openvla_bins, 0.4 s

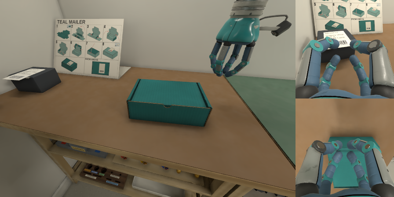R 218 -80 330, 0 82 57, -81 33 -48, 16, tips 0 -15 123, 15 0 123, 0 15 123, -15 0 123. L -528 -59 367, 41 -52 75, 64 -43 -64, 29, tips 0 21 123, 22 0 123, 0 -21 123, -22 0 123. Base. Head 13 34. Camera 258, 0 -83 -56

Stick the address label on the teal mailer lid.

128 128 128 128 128 128 33 128 128 128 128 128 128 128 128 128 128 128 128 118 135 137 128 128 128 59 128 128 128 128 128 128 128 128 128 128 128 128 128 128 128 128 128
